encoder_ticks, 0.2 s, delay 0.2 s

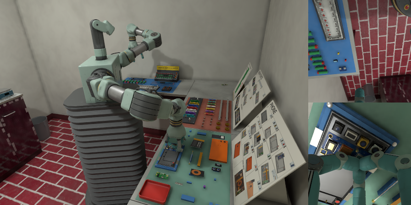R joints 98 57 -124 121 -122 76 -114, 393 -294 820, 0 0 -100, 93 -38 0, 0, tips 0 -7 132, 6 3 132, -6 3 132. L joints 110 23 63 107 21 128 87, 164 588 1122, 0 0 -100, 0 -100 0, 142, tips 0 82 147, 71 -41 147, -71 -41 147. Torso joints 343. Base. Camera 281 -1075 1450, 1 91 -42, 100 -4 -6
3162,2696,640,3426,655,2914,756,0,0,-7,132,6,3,132,-6,3,132,3296,2313,2760,3269,2285,3504,3036,142,0,82,147,71,-41,147,-71,-41,147,343,0,0,2048

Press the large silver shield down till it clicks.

3189,2703,644,3441,671,2937,742,0,0,-1,129,-2,-1,127,3,-2,127,3298,2315,2759,3269,2285,3502,3034,142,0,82,147,71,-41,147,-71,-41,147,343,0,0,2048
